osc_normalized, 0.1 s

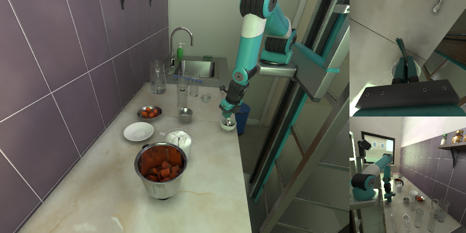R 417 87 69, 14 -23 -96, -72 -69 6, 5. Camera 471 876 568, 23 -79 -57, -96 -27 -1

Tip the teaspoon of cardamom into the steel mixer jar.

[-0.005, -0.013, -0.004, 0.002, 0.028, -0.110, 1.00]
